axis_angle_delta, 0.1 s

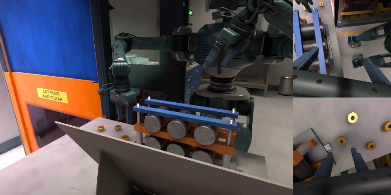R 497 -304 102, -1 0 -100, -24 -97 0, 44. L 389 20 327, -19 -46 -87, -93 37 1, 110. Base. Camera 1044 106 417, -83 -46 -31, -48 88 -2

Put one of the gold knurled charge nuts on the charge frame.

right position: 0.3 -0.2 -2.1; rotation: -0.04 -0.50 -0.87 1.1
left position: 0.0 0.0 0.0
base: 0.0 0.0 0.0
